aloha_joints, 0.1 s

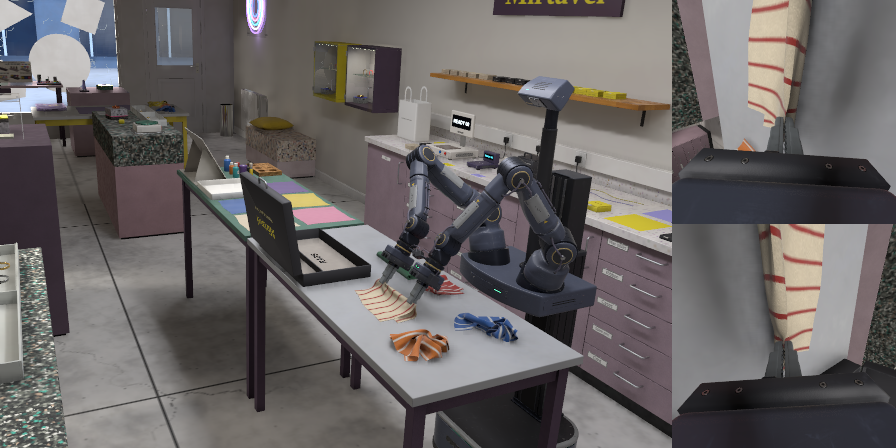R joints 6 47 27 106 -98 41 -1, 562 -101 895, 55 0 -84, 84 0 55, 2. L joints -26 45 -13 105 -81 18 -1, 564 87 896, 55 0 -83, -83 1 -55, 2. Torso joints 518. Base. Camera 1677 1731 1774, -43 -85 -30, -90 44 4
[-0.460, 0.783, -0.226, 1.835, -1.419, 0.312, -0.014, 0.02, 0.101, 0.816, 0.476, 1.852, -1.716, 0.717, -0.021, 0.02, 0.518, 0.000, 0.000, 0.000]

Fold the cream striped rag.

[-0.501, 0.799, -0.262, 1.932, -1.886, 0.327, 0.495, 0.00, 0.098, 0.823, 0.457, 1.952, -1.944, 0.734, 0.218, 0.04, 0.518, 0.000, 0.000, 0.000]
